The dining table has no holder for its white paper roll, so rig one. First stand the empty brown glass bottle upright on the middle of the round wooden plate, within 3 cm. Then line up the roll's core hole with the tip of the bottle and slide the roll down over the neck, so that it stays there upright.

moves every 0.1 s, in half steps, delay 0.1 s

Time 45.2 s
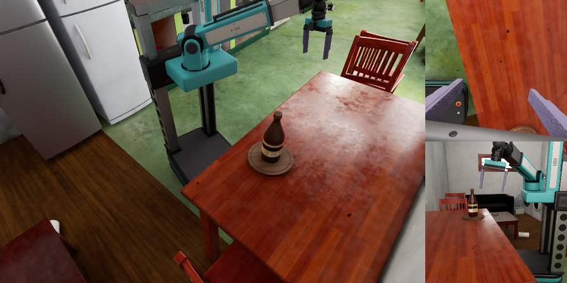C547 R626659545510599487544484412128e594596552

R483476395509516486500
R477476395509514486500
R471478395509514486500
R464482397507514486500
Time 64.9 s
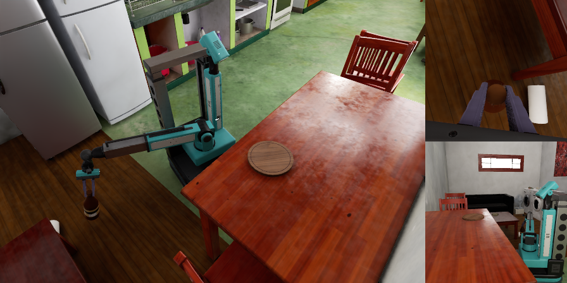C547 R285838457485585449410467471033e318779501

R467546491492500535500
R468544489490500535500
R468542489488500534500
R470540490490502535500
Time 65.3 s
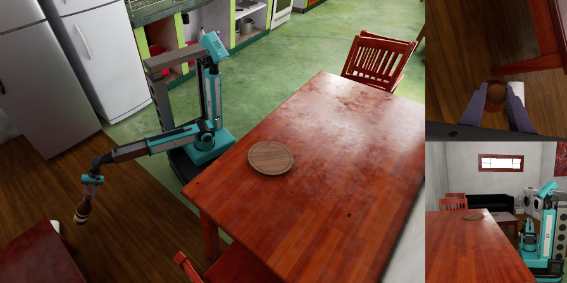C547 R278849454464574443422443475033e325795503

R467536491490502535500
R466536488490502535500
R464536488489500537500
R464534488489502537500
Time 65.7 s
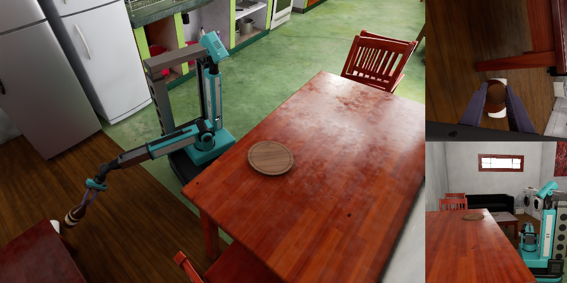C547 R271858452447558438439423481033e330812504

R465530490491502533500
R467528491494502530500
R470524490493502527500
R472522490493502525500
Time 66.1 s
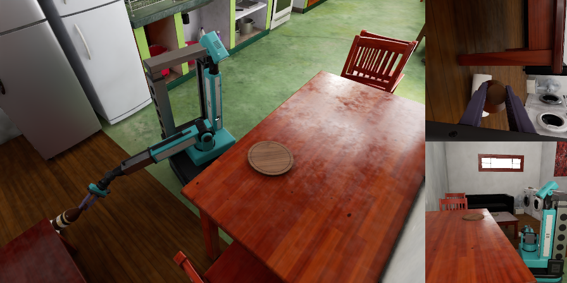C547 R263865449435540435458410487033e331830504

R474520491494500523500
R474520489495500521500
R470520488495502521500
R467520486494502523500
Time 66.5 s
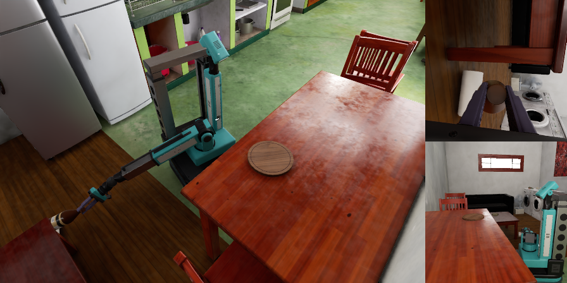C547 R257871447430527434472404491033e329843502

R467520486493500525500
R457524483493500525500
R444532479493500527500
R433536473492500523500
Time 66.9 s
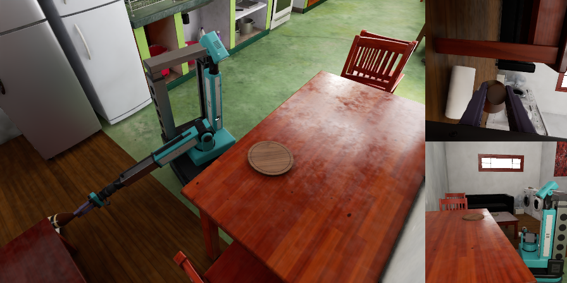C547 R249877444426512434488401496033e323857499

R431538472495500515500
R440530473
R450522479
R463510483
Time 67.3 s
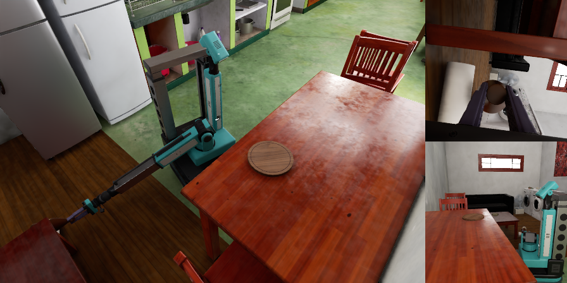C547 R235886438426506434494400499033e309871493

R476504490
R489498494
R496496499
R500494500497500508500
